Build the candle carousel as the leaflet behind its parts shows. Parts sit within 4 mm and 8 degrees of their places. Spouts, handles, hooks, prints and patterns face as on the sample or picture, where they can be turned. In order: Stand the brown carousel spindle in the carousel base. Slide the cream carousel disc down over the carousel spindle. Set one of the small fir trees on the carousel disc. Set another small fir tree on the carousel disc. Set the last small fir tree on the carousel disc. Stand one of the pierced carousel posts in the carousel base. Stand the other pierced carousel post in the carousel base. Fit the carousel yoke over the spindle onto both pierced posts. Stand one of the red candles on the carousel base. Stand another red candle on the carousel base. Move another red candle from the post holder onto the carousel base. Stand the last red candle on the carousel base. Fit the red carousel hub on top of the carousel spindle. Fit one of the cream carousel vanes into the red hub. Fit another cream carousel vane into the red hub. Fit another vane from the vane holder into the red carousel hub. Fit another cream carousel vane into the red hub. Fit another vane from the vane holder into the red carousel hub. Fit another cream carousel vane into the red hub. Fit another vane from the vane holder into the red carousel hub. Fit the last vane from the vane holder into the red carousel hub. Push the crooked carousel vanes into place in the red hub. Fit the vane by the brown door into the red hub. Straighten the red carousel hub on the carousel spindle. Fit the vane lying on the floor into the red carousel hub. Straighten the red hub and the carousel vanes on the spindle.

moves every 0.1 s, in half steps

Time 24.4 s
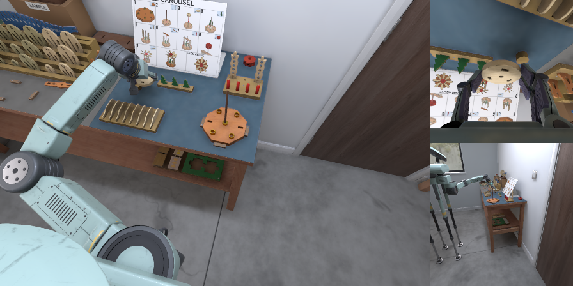C559 R439647411499582557400500499072e395619301

R585450452
R587450451
R584452454
R584452454e523464520
R586450453e526464523
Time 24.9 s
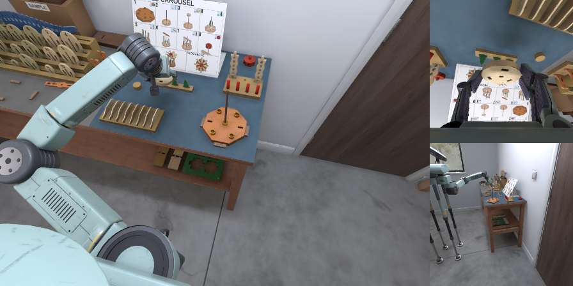C559 R461634399499582557400500499072e399609304

R585450452
R584450454
R585450452498500501500
R584452454
R584452454
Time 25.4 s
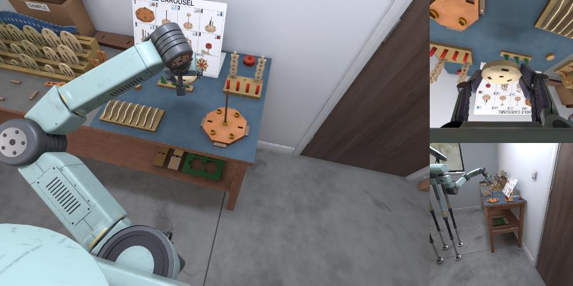C559 R483621386499583556400500499072e408597310

R582450455
R583450452
R584450454e558458523
R582454455e562460522
R577464458e559472525
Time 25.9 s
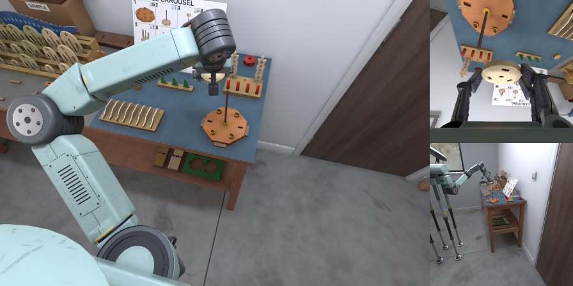C559 R505608374499583556400500499072e423584315

R566476464e555494533
R538498480e532514528
R515514493
R502514499
R502508499
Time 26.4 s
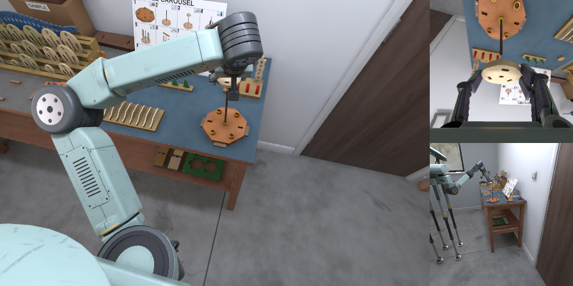C559 R514607369499583556400500499072e430585321

hold
R500502500
hold
hold
R500510500
R500518500
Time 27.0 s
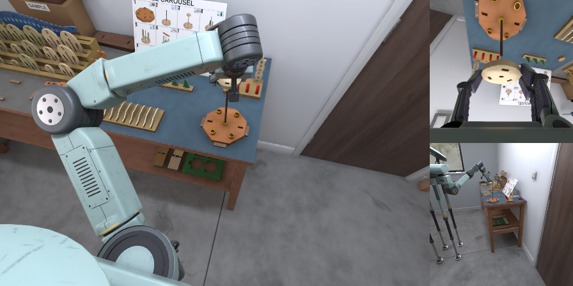C559 R515608369499583556400500499072e430585321

R499528503
R499534504
R499536504
R501534502
R501530502
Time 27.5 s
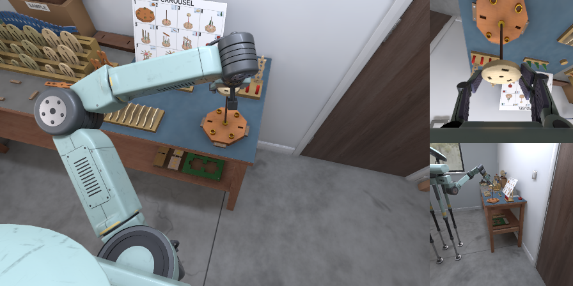C559 R514616370499583556400500499072e429589322

R500524500
R500518500
R500514500
R500510500
hold
